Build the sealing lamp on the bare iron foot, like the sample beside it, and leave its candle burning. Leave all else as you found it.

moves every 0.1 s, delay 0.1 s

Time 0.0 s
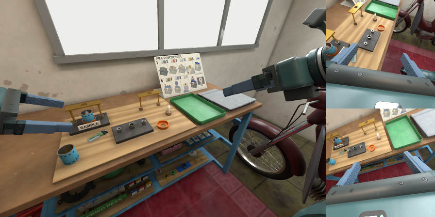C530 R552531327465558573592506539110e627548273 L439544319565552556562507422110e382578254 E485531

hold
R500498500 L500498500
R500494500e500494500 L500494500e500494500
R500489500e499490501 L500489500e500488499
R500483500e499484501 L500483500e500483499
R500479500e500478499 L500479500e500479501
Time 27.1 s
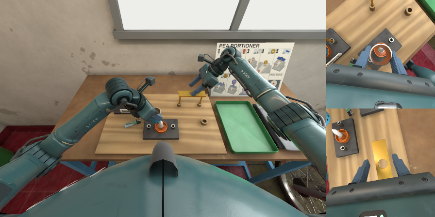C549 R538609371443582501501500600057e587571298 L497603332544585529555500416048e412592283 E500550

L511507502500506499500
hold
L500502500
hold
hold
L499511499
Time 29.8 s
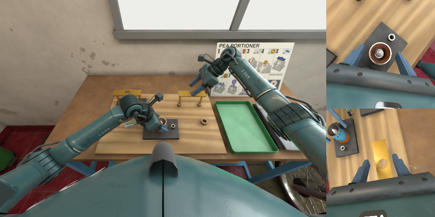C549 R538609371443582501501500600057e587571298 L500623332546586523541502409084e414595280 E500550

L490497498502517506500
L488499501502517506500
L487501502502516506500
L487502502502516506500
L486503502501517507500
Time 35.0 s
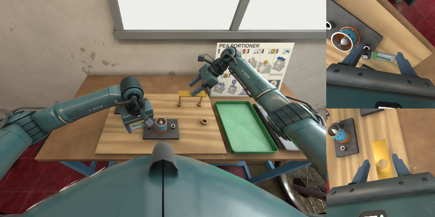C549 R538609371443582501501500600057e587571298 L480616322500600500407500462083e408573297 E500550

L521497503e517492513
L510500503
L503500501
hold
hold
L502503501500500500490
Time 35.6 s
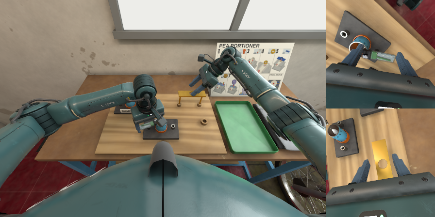C549 R538609371443582501501500600057e587571298 L488615322500600500407500462083e416571302 E500550

L504506501500500500490
L505505501500500500490
L504502501500500500490
L503501501500500500490
L501500500500500500490
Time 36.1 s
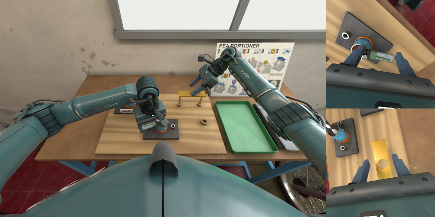C549 R538609371443582501501500600057e587571298 L489617322500600500407500462078e418572303 E500550

L500500500500500500490
L499500500500500500490
hold
hold
hold
hold
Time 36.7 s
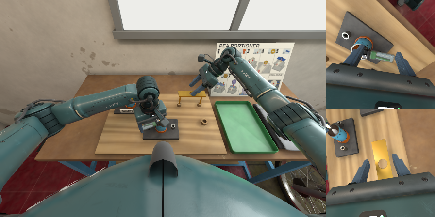C549 R538609371443582501502500600057e587571298 L489617323500600500407500462078e418572303 E500550

hold
L493494497500500500509
L485489495
L475492501500500500509
L467500510
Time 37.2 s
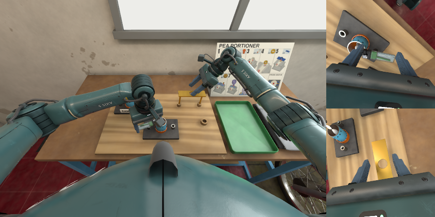C549 R538609371443582501501500600057e587571298 L485614322500600500407500462083e415571302 E500550

R500500500 L465510520500500500509
L467518528
L471522528
L476524523
L484525516
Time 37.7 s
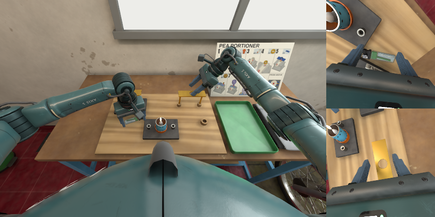C549 R538609371443582501502500600057e587571298 L468622334500600500407500462083e403569297 E500550

L490524509
L496520504
L499517501
L500514500
L500512500500501500510
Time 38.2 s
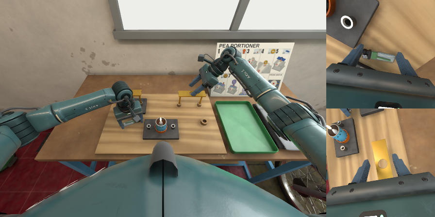C549 R538609371443582501502500600057e587571298 L464633338500600500408500462083e403572295 E500550

L500507500500501500505
L500502500500500500500
hold
hold
hold
R501506500 L501494501501500497500
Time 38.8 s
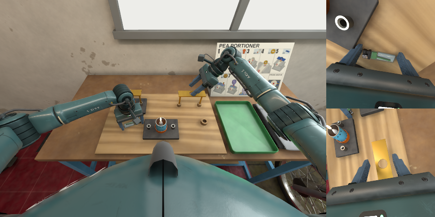C549 R538609371443582501501500600057e587571298 L464636338500600500407500463088e403573294 E500550

R501513501 L501487501503500494500
R501516501 L498481502505500490500
R501516500 L494477504507500487500
R501514500 L491474506508500486500e473494478
R500511500500500500460 L490473506508500485500
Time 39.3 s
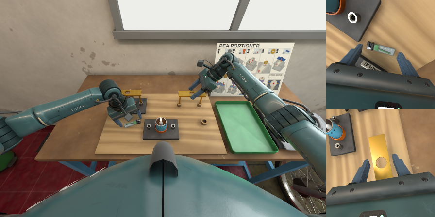C549 R538616371443582501501500600057e586573297 L463626339517598509409519463088e396570290 E500550

R500506500500500500460 L489473506508500485500
R500502500500500500460 L488473506508500485500
L489473506507500485500
R500500500500500500460 L490476506506500487500
R500500500500500500460 L493481505505500490500
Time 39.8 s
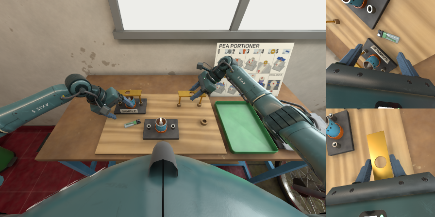C549 R538618371443582501501500600042e586574297 L457611343544587522419549468088e382565277 E500550

R500500500500500500490 L495488503504500493500
R500500500500500500490 L498494501
R500500500500500500490
L500500500
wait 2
L500500500
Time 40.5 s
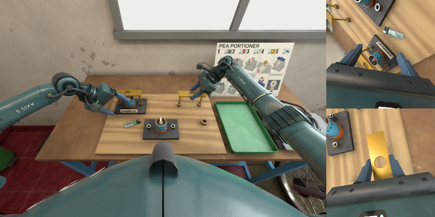C549 R538618371443582501501500600041e586574297 L455607344551582526423557470088e378563273 E500550

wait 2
R500490500
R499478500
R497464499
R493458495
R481466486
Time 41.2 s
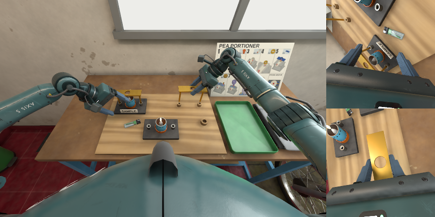C549 R537607371443582501502500600041e587571298 L455607344551582526423557470088e378563273 E500550

R467480478e500508496
R460495473e495515494
R458502472
R457505472
R458506472
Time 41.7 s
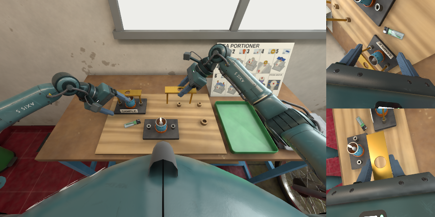C549 R518601358443582501502500600041e587575296 L455607344551582526423557470088e378563273 E500550

R460506470
R464506467
R474508463
R484509461
R493508468e505514486
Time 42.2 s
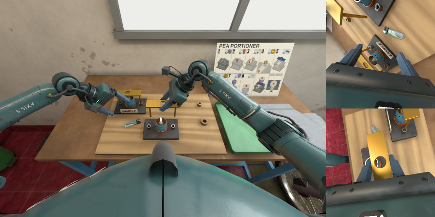C549 R499605340443582501502499600041e583582292 L455607344551582526423557470088e378563273 E500550

R498505478
R500502489
hold
hold
hold
hold
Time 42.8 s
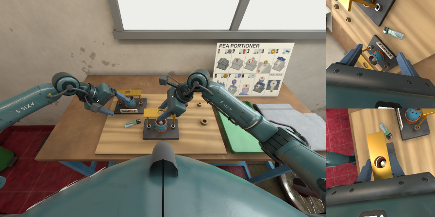C549 R498607332443582501501500600041e585586288 L455607344551582526423557470088e378563273 E500550

R500500500
R500502500
R500503500501501500500
R500504500
R500505500500500500500
R500505500
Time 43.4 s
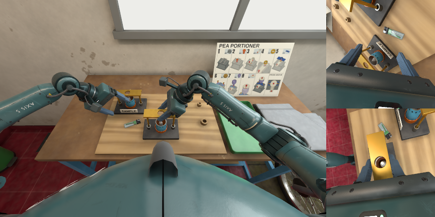C549 R497608332443582502502499600041e585587287 L455607344551582526423557470088e378563273 E500550

R500504500
R500504500
R500505500
R500505500
R500505500
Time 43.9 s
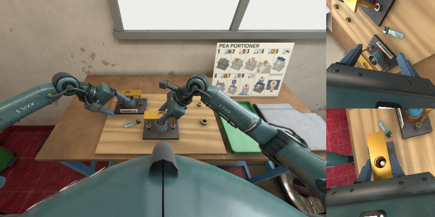C549 R497611332443582502502499600041e585588286 L455607344551582526423557470088e378563273 E500550

R500505501
R500505501
R500504500
R500502500
hold
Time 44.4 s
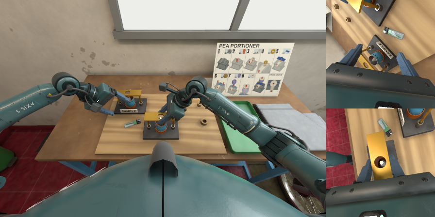C549 R497614332443582502502499600041e585588286 L455607344551582526423557470088e378563273 E500550

hold
R500501500500500500515
hold
hold
hold
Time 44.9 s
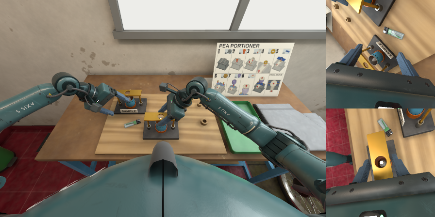C549 R497614332443582502502499600057e585588285 L455607344551582526423557470088e378563273 E500550

R500494500
R500485500
R507478499
R521475497
R534481495
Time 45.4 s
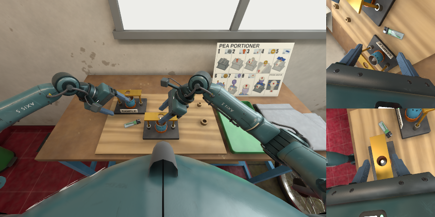C549 R500607332443582502502499600056e587587287 L455607344551582526423557470088e378563273 E500550

R544494493
R549503493
R551505493e535494472
R549505493e532493472
R547505493
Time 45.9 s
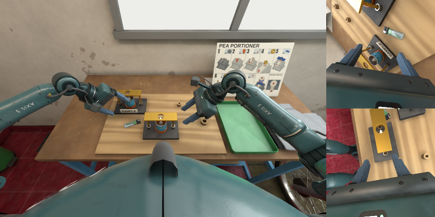C549 R525605328442582502502499600056e604582276 L455607344551582526423557470088e378563273 E500550

R539503494
R528502496
R517502498
hold
hold
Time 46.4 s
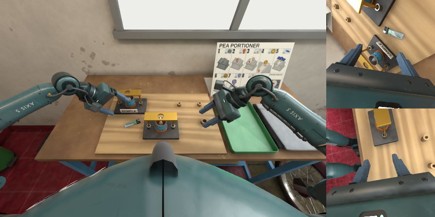C549 R541606325442582502502499600056e616577265 L455606344551582526423557470088e378563273 E500550

hold
hold
hold
hold
hold
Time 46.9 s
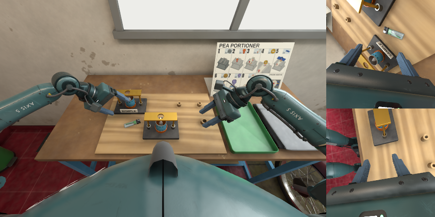C549 R541607325442582502502500600056e616577265 L455606344551582526423557470088e378563273 E500550

hold
hold
hold
hold
hold
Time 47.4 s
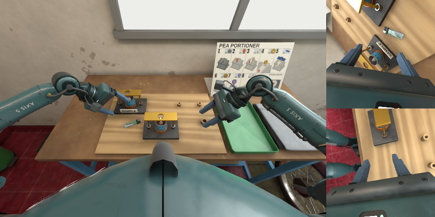C549 R541606325442582502502500600056e616577265 L455606344551582526423557470088e378563273 E500550

hold
hold
hold
hold
hold
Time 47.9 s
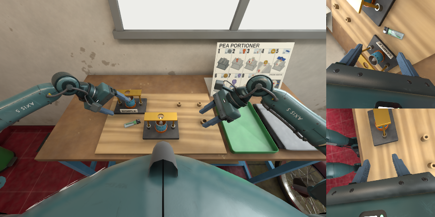C549 R541606325442582502502500600056e616577265 L455606344551582526423557470088e378563273 E500550

done
